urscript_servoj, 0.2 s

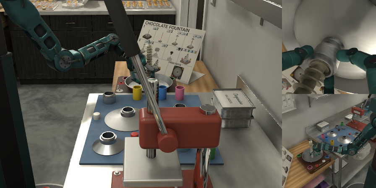R joints -65 23 79 -49 -65 -92, 395 468 878, 30 39 -87, -95 17 -25, 45, tips 0 -37 152, 19 11 151, -29 17 151. Torso joints 710. Base. Camera 916 -831 1458, -35 83 -43, 92 39 0
servoj([-1.1407, 0.3966, 1.3758, -0.8515, -1.1419, -1.6070])
rq_move(177)
set_thumb([0.000, -0.037, 0.152])
set_index([0.019, 0.011, 0.151])
set_middle([-0.029, 0.017, 0.151])
set_torso([0.710])
set_base([0.000, 0.000, 0.0000])

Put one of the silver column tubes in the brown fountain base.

servoj([-1.1413, 0.3940, 1.3801, -0.8515, -1.1466, -1.6091])
rq_move(203)
set_thumb([0.000, -0.031, 0.150])
set_index([0.018, 0.008, 0.150])
set_middle([-0.024, 0.011, 0.149])
set_base([0.000, 0.000, -0.0001])
